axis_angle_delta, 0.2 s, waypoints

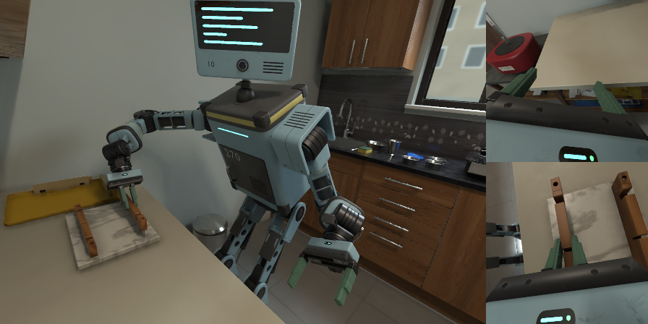R 490 -140 878, 2 61 -79, 100 -3 1, 18. L 308 471 890, 90 15 -41, -4 -91 -42, 110. Base. Camera 710 636 1300, -66 -69 -31, -74 67 7

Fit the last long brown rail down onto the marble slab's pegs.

right position: 0.0 0.0 -1.1; rotation: -0.87 0.14 -0.47 0.1; gripper: 0.8
left position: 0.0 0.0 0.0
base: 0.0 0.0 0.0
